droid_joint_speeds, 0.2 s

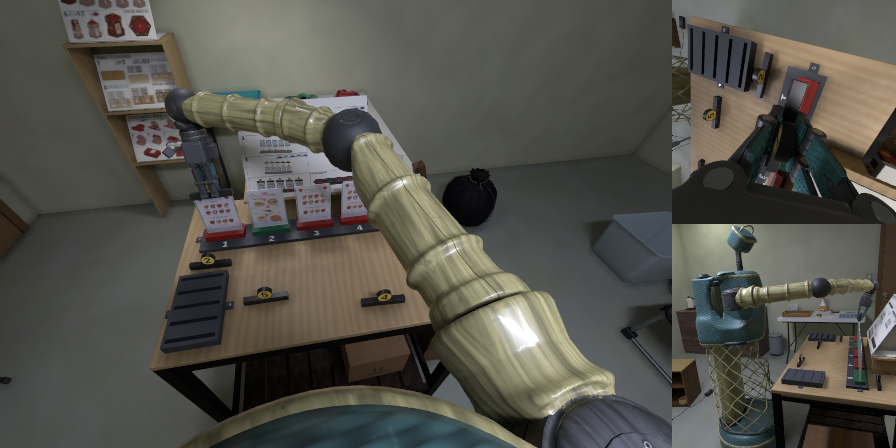R joints 96 4 80 51 113 98 -33, 878 110 165, -29 1 -96, 94 -17 -29, 15. Torso joints 683. Base. Head -19 44. Camera 129 -26 670, 68 -23 -69, -32 -95 0

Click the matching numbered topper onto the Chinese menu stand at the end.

[0.23, 0.32, -0.19, 0.99, -0.61, -0.83, 0.55, 1.00, -0.001, 0.000, 0.000, 0.00, 0.00, 0.00]
